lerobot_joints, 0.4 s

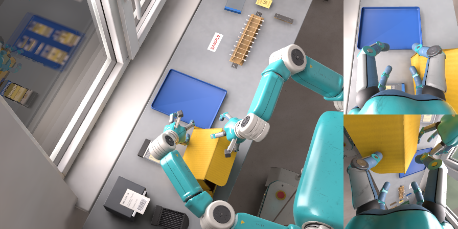R joints 137 29 -74 84 -82 104 -46, 470 17 195, 42 -15 -90, 56 -74 38, 88, tips 0 -55 122, 46 0 123, 0 46 123, -47 0 123. L joints 114 37 -84 51 -37 71 -107, 631 11 101, -6 -70 -71, -74 -44 50, 65, tips 0 40 123, 39 0 123, 0 -39 123, -40 0 123. Torso joints 155. Base. Camera 369 661 1808, 17 -36 -92, -93 -36 -3
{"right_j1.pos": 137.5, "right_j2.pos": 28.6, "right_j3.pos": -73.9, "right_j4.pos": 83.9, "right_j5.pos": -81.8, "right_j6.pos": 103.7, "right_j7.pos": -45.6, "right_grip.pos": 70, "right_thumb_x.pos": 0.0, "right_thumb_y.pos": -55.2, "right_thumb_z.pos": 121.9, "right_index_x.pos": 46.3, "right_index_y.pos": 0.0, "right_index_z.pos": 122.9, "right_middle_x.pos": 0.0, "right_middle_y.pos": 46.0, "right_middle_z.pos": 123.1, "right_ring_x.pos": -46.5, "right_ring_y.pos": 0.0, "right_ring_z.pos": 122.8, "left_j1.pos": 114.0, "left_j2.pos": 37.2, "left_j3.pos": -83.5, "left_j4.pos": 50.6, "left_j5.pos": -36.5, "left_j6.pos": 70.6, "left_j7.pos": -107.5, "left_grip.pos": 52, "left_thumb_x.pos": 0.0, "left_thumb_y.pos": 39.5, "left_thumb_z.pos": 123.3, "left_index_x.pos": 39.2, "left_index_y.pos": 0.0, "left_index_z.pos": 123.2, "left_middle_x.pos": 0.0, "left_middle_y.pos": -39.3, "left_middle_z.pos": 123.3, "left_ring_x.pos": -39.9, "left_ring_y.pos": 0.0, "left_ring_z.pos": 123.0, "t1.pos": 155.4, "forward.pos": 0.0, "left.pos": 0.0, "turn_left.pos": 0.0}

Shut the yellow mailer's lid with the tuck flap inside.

{"right_j1.pos": 136.6, "right_j2.pos": 27.7, "right_j3.pos": -78.6, "right_j4.pos": 76.5, "right_j5.pos": -73.6, "right_j6.pos": 100.8, "right_j7.pos": -54.2, "right_grip.pos": 52, "right_thumb_x.pos": 0.0, "right_thumb_y.pos": -42.6, "right_thumb_z.pos": 124.1, "right_index_x.pos": 46.6, "right_index_y.pos": 0.0, "right_index_z.pos": 122.9, "right_middle_x.pos": 0.0, "right_middle_y.pos": 46.8, "right_middle_z.pos": 122.7, "right_ring_x.pos": -47.3, "right_ring_y.pos": 0.0, "right_ring_z.pos": 122.6, "left_j1.pos": 114.0, "left_j2.pos": 37.2, "left_j3.pos": -83.6, "left_j4.pos": 50.7, "left_j5.pos": -36.5, "left_j6.pos": 70.6, "left_j7.pos": -107.3, "left_grip.pos": 52, "left_thumb_x.pos": 0.0, "left_thumb_y.pos": 39.6, "left_thumb_z.pos": 123.3, "left_index_x.pos": 38.9, "left_index_y.pos": 0.0, "left_index_z.pos": 123.1, "left_middle_x.pos": 0.0, "left_middle_y.pos": -38.9, "left_middle_z.pos": 123.2, "left_ring_x.pos": -41.3, "left_ring_y.pos": 0.0, "left_ring_z.pos": 122.9, "t1.pos": 155.5, "forward.pos": 0.0, "left.pos": 0.0, "turn_left.pos": 0.0}
